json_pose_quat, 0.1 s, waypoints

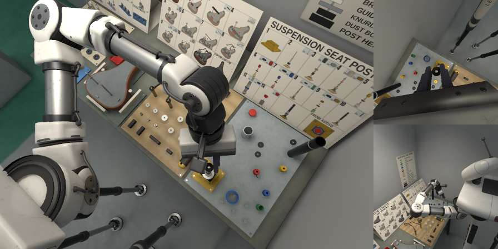R 468 -207 289, -36 -30 -88, -64 77 0, 21. Base. Camera 423 -233 790, 19 26 -95, 60 -80 -9
{"arm": {"position": [0.468, -0.207, 0.289], "rotation": [0.225, 0.330, -0.913, 0.084], "gripper": 0.021}, "base": [0.000, 0.000, 0.000]}

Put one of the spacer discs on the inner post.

{"arm": {"position": [0.468, -0.207, 0.255], "rotation": [0.227, 0.332, -0.912, 0.087], "gripper": 0.000}}
